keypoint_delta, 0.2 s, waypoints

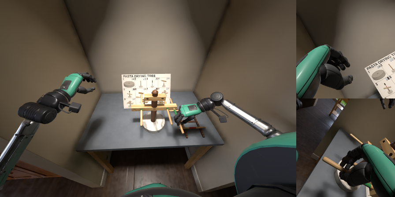R 185 480 327, -25 97 -1, -97 -25 -6, 8, tips 15 35 124, 24 58 125, 6 58 125, -10 42 56, -22 41 51. L -265 270 400, 20 63 75, -3 77 -63, 20, tips 15 -30 125, 21 -64 125, 4 -64 125, -12 -65 122, -28 -67 109. Base. Head -15 40. Camera 671, 0 67 75, 100 -1 0

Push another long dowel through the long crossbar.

R499500527493498497508502497t501510497i499495498m500495498r500500500l500500500 L500500500500504498500497504t500501500i500499500m500500500l500500500 B500500500
